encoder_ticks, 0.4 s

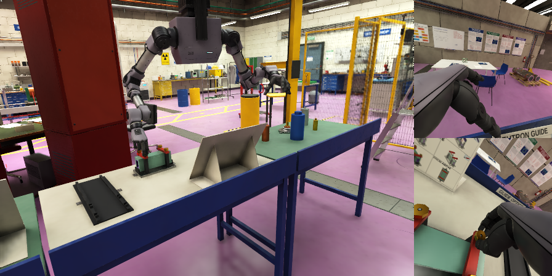R joints -41 31 103 21 -24 8, 238 -420 129, -1 0 -100, 100 7 -1, 16, tips 14 31 124, 22 65 125, 5 61 125, -12 43 56, -28 40 50. L joints -18 30 132 29 -41 52, 459 262 427, 40 -63 -66, -92 -32 -24, 96, tips 15 12 123, 26 -105 124, 5 -106 125, -16 -106 122, -40 -102 103. Torso joints 764. Base. Camera 1544 -568 569, -89 35 -28, 38 92 -4
1580,2406,3223,2291,1775,2139,16,14,31,124,22,65,125,5,61,125,-12,43,56,-28,40,50,1843,2392,3552,2375,1577,2637,96,15,12,123,26,-105,124,5,-106,125,-16,-106,122,-40,-102,103,764,0,0,2048

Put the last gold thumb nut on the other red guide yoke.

1624,2237,3192,1781,1588,2801,1,20,64,110,20,46,118,5,46,117,-12,42,56,-27,40,51,1842,2394,3551,2374,1578,2639,96,15,12,123,26,-105,124,5,-106,125,-16,-106,122,-40,-102,103,764,0,0,2048
